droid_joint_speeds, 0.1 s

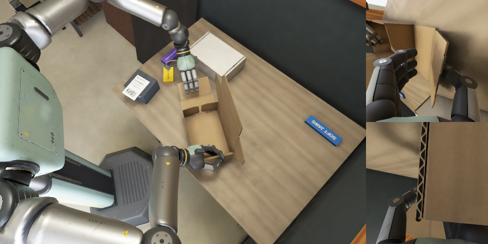R joints 83 33 -121 112 -41 -73 60, 594 -161 72, 82 -12 -56, 5 99 -13, 4, tips 0 -6 143, 23 18 147, 0 16 147, -23 -8 141. L joints 84 46 -116 78 -33 39 40, 577 188 58, -4 -70 -72, 3 72 -70, 37, tips 0 28 145, 23 -27 147, 0 -27 147, -23 -27 147. Torso joints 778. Base. Camera 496 -374 967, 0 41 -91, 96 -25 -11

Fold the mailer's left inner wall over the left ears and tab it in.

[0.00, 0.00, 0.01, 0.00, -0.01, 0.00, 0.00, 1.00, 0.000, 0.000, 0.000, 0.000, 0.000, 0.000, 0.000, 0.000, 0.000, 0.000, 0.000, 0.000, 0.27, 0.03, 0.12, 0.33, -0.17, -0.13, 0.26, 0.70, 0.000, 0.000, 0.000, 0.000, 0.000, 0.000, 0.000, 0.000, 0.000, 0.000, 0.000, 0.000, 0.000, 0.000, 0.000, 0.00]
